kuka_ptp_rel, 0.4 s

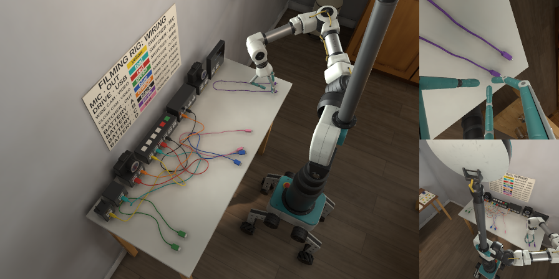R joints 123 62 -126 110 -77 95 17, 385 -322 41, -34 -16 -93, -84 -40 38, 24, tips 0 -29 167, 12 6 200, -11 7 200. Torso joints 247. Base. Camera 146 858 1367, 25 -47 -85, -88 -47 0

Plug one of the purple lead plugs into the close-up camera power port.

PTP_REL {A1 -1.98, A2 0.88, A3 0.88, A4 -1.29, A5 -1.64, A6 -0.54, A7 -1.07}
GRIP(23.7)
SET_torso({t1 -5.7})
